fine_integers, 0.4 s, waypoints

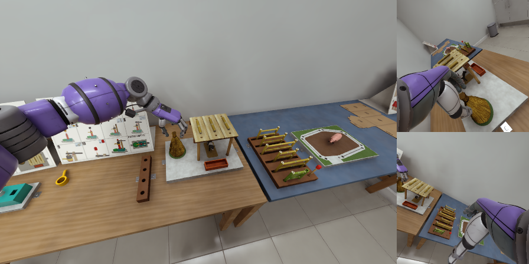R 274 -400 471, 0 0 -100, 100 0 0, 96, tips 15 -12 123, 21 106 124, 4 106 125, -13 107 122. L 547 103 149, -2 -4 -100, -2 100 -4, 46, tips 15 -16 124, 24 -77 125, 6 -77 125, -10 -40 63. Base. Head 0 45. Camera 155 0 550, 71 0 -70, 0 -100 0
27375,-40025,47120,-22204,-22213,-53,9600,1494,-1204,12306,2112,10566,12424,394,10633,12532,-1255,10669,12163,54696,10276,14949,320,-31174,563,4606,1455,-1573,12445,2405,-7682,12504,638,-7674,12498,-979,-4045,6348,0,0,0,15,7799

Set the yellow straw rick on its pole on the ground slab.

27402,-40032,47030,-22210,-22219,-7,9600,1492,-1200,12307,2113,10562,12425,393,10631,12533,-1256,10666,12164,54696,10276,15549,315,-31183,520,5076,1461,-1332,12443,2383,-7958,12525,636,-7926,12491,-987,-4040,6578,3,8,0,8,7799
